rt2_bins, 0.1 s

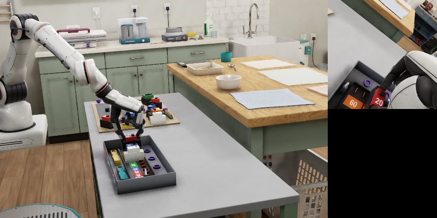R 521 -477 93, 1 1 -100, 100 2 1, 20, tips 22 39 176, 22 97 178, 9 64 89, -15 61 79, -31 59 72. Base. Camera 334 -1938 605, 21 94 -27, 97 -23 -5

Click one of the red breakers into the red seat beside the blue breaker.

0 128 128 125 128 127 130 246 128 128 128 128 128 128 128 128 128 128 128 128 128 128 128 128 128 128
